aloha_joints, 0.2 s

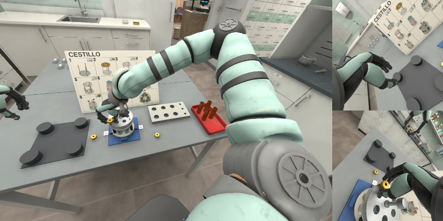R joints 116 61 -110 115 92 -34 42, 491 -80 115, 0 -1 -100, 64 77 -1, 22, tips 12 22 104, 21 57 106, 5 57 105. L joints 120 63 -104 98 103 -54 60, 587 136 202, 0 0 -100, -94 34 0, 28, tips 13 -19 105, 20 -59 106, 5 -60 106. Torso joints 221. Base. Camera 141 -52 496, 52 -47 -71, -60 -79 9
[2.088, 1.092, -1.815, 1.709, 1.805, -0.941, 1.043, 0.34, 0.013, -0.019, 0.105, 0.020, -0.059, 0.106, 0.005, -0.060, 0.106, 2.027, 1.073, -1.921, 2.000, 1.602, -0.591, 0.734, 0.28, 0.012, 0.022, 0.104, 0.021, 0.057, 0.106, 0.005, 0.057, 0.105, 0.221, 0.000, 0.000, 0.000]

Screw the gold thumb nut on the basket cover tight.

[2.080, 1.088, -1.817, 1.706, 1.799, -0.936, 1.043, 0.34, 0.013, -0.019, 0.105, 0.020, -0.059, 0.106, 0.005, -0.060, 0.105, 1.816, 1.093, -1.684, 1.876, 2.042, -0.706, 0.028, 0.28, 0.011, 0.022, 0.104, 0.021, 0.056, 0.106, 0.005, 0.057, 0.105, 0.224, 0.000, 0.000, 0.000]
